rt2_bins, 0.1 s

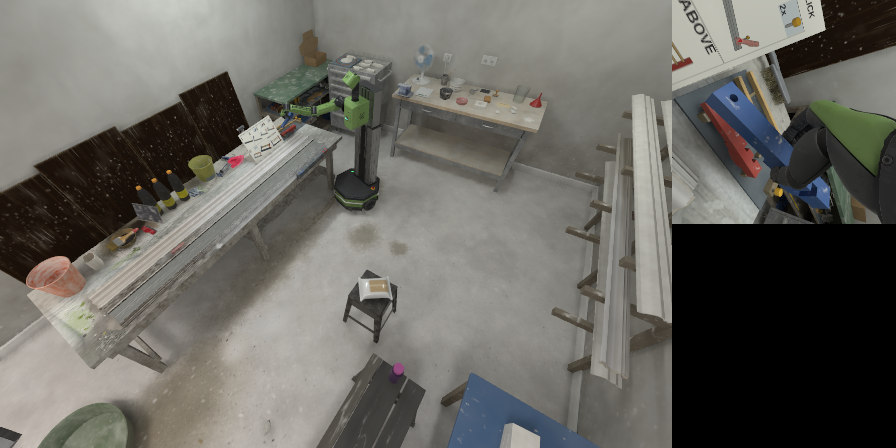R 416 -637 904, -54 -18 -82, 46 -88 -10, 25, tips 15 26 124, 21 66 125, 5 66 125, -13 65 122. Base. Camera 1547 1851 2388, -36 -54 -76, -81 59 -4

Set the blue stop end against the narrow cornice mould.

0 140 142 129 130 123 137 229 127 128 127 128 128 128 128 128 128 129 127 128 128 128 128
